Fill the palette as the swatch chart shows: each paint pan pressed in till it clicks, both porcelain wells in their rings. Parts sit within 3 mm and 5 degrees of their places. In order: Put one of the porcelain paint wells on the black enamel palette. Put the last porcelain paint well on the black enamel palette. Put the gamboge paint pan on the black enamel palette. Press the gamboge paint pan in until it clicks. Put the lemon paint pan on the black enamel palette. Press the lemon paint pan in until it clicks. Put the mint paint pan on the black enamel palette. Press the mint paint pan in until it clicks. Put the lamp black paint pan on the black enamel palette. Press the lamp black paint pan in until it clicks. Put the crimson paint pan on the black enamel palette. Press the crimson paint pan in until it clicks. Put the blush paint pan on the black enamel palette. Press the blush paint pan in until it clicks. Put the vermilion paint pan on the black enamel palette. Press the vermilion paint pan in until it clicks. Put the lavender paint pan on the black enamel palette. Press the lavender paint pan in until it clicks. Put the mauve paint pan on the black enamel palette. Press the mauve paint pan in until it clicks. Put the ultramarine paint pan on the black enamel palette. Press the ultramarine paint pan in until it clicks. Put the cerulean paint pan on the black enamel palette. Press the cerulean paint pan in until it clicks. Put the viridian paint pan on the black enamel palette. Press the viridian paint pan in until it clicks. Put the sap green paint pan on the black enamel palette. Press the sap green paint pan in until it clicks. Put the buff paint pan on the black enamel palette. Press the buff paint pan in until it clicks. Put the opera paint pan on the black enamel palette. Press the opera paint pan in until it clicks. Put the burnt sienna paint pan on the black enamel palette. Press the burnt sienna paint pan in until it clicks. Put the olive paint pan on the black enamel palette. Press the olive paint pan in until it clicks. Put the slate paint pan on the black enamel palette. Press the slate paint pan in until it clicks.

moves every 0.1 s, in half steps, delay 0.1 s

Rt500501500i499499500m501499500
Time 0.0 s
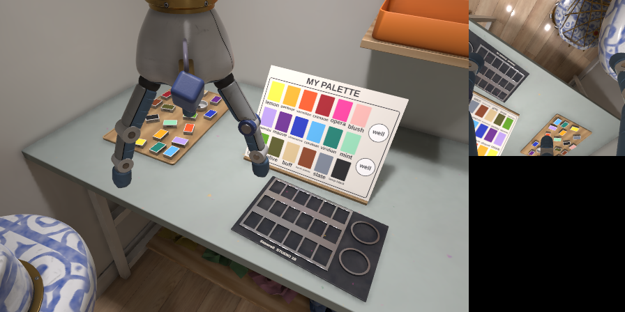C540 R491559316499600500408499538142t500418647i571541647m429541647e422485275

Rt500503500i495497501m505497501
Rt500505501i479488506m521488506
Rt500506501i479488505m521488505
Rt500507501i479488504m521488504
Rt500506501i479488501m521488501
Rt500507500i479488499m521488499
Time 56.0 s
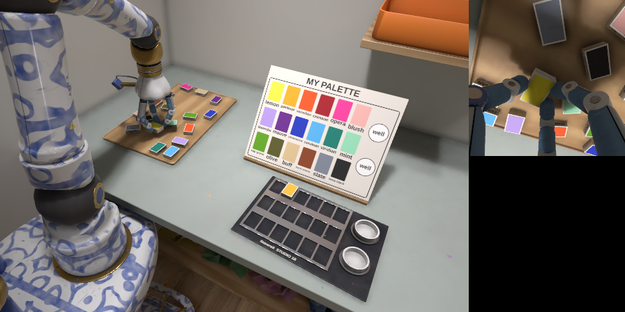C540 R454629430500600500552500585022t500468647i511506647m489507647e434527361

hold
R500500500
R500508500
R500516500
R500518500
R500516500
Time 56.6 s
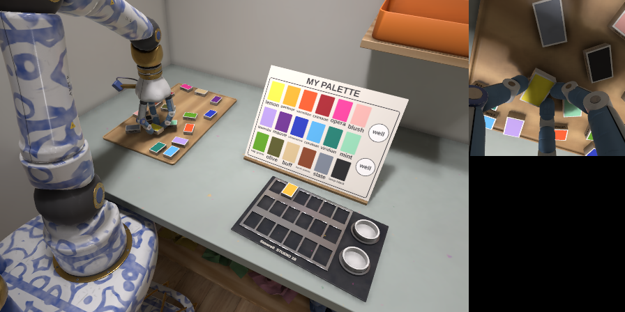C540 R454631430500600500552500585022t500468647i511506647m489507647e434528362

R500512500
R500510500
hold
hold
hold
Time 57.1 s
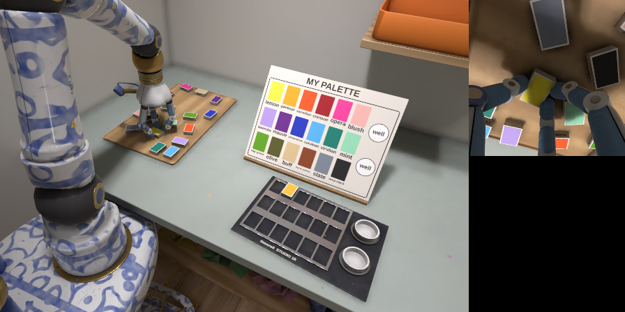C540 R454633430500600500552500585022t500468647i511506647m489506647e434528364

Rt500496500i502501500m498501500
hold
Rt500496500
Rt500497500
hold
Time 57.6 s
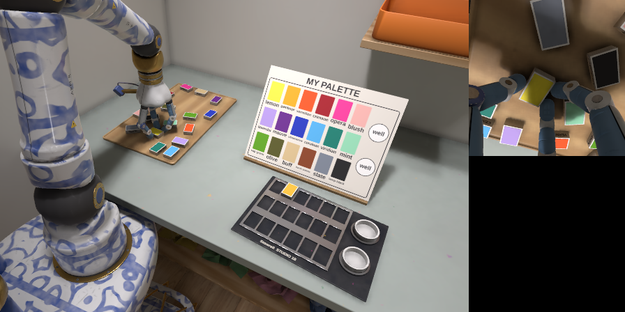C540 R454633430500600500552500585028t500463647i513507647m488507647e434528364

Rt500499500
Rm499500500
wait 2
R500484500
R502470501
R501474502
R503486505
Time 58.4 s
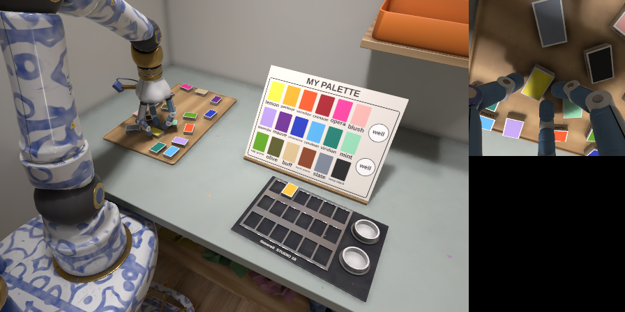C540 R454630430500600500552500585029t500463647i513507647m487507647e434528362

hold
R501498502
hold
hold
R499504498500498500500
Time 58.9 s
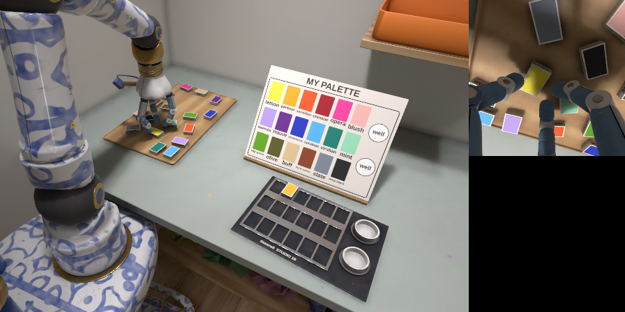C540 R454629431500600500552500585029t500463647i513507647m487507647e434528362

R497512497
R499520498
R500524500
R500518500
hold
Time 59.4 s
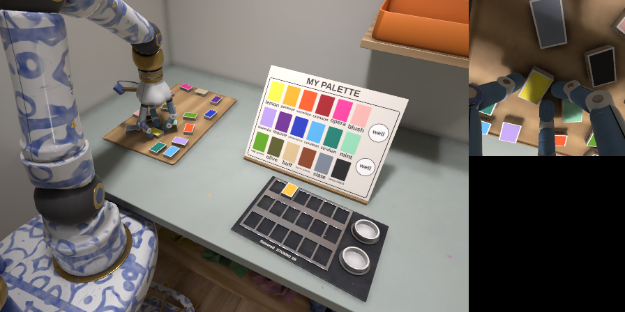C540 R454633431500600500552500586029t500463647i513507647m487507647e434528364

hold
hold
Rt500504500i498499500m502499500
hold
Rt500504500m502499500
Rt500504500m502499500
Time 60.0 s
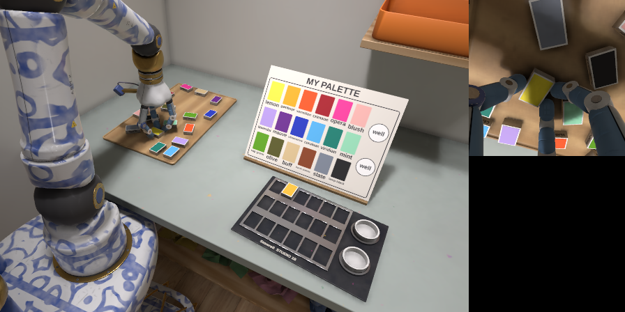C540 R454633431500600500552500586024t500467647i511507647m489507647e434528364

Rt500504500
Rt500505499i498498499m502499499
Rt500506498m503498498
Ri497497498m503497498
Rt500506498i497496498m503496498
Rm502495498
Ri498495498
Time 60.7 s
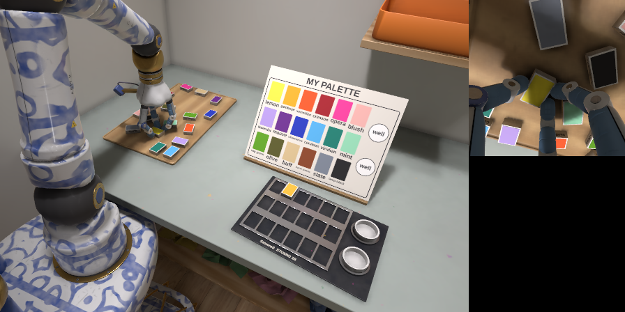C540 R454633431500600500552500586022t500469647i511507647m490507647e434528364

hold
R500496500
R500484500
R501472498
R504476495
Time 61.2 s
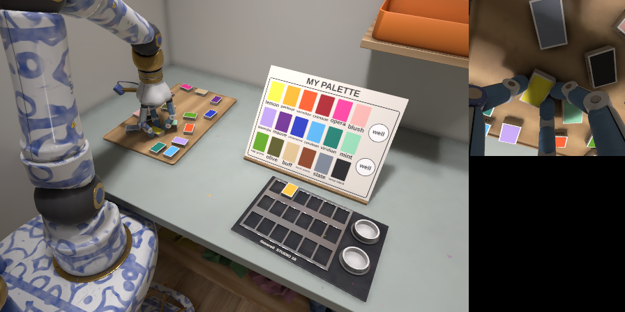C540 R454632431500600500552500586022t500468647i511506647m489506647e434528363

R504488493
R504496495
hold
hold
hold
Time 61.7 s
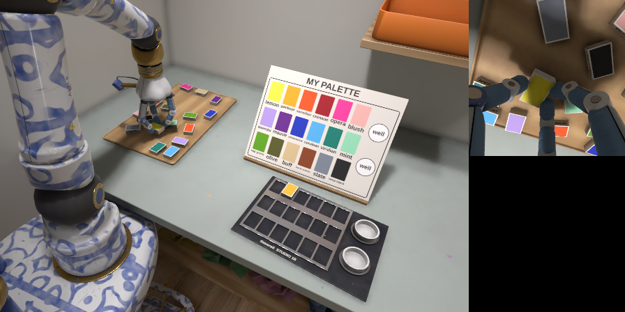C540 R454629430500600500552500586022t500468647i511506647m489506647e434527360

R500508500
R500516500
R500518500
R500516500
R500512500
R500510500
